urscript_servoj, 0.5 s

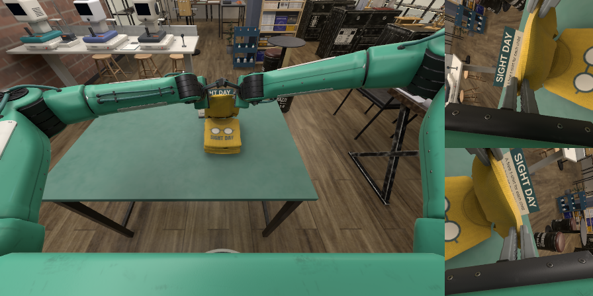R joints 112 25 -120 99 -133 45 12, 750 -58 223, 79 21 -58, 61 -11 78, 6. L joints 93 32 -94 100 43 -59 -6, 744 61 222, 78 -22 -59, -62 -10 -78, 7. Torso joints 591. Base. Head 0 49. Camera 135 0 579, 66 0 -75, 0 -100 0
servoj([1.9537, 0.4400, -2.0957, 1.7223, -2.3286, 0.7917, 0.2030]) # right
rq_move(241) # right
servoj([1.6156, 0.5501, -1.6403, 1.7443, 0.7425, -1.0249, -0.1046]) # left
rq_move(239) # left
set_torso([0.591])
set_base([0.000, 0.000, 0.0000])
set_head([0.0005, 0.8485])

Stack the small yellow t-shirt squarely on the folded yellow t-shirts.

servoj([1.9357, 0.4697, -2.0875, 1.8442, -2.4285, 0.8732, 0.2994]) # right
rq_move(242) # right
servoj([1.5980, 0.5916, -1.6594, 1.8710, 0.6694, -1.0708, -0.0115]) # left
rq_move(244) # left
set_torso([0.593])
set_base([0.000, 0.000, -0.0001])
